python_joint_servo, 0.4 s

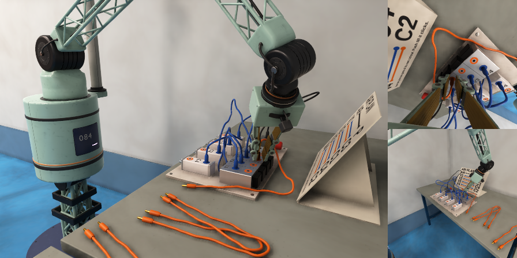R joints 4 57 81 28 64 -143, 855 78 886, -27 44 -86, -85 -52 0, 20. Torso joints 155. Base. Camera 1077 -735 1208, -48 83 -29, 87 50 0
arm.servo_j([0.077, 0.999, 1.412, 0.481, 1.116, -2.496])
arm.gripper.move(0.020)
torso.move(0.155)
base.move(0.000, 0.000, 0.000)

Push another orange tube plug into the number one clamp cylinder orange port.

arm.servo_j([0.096, 0.965, 1.339, 0.423, 1.209, -2.406])
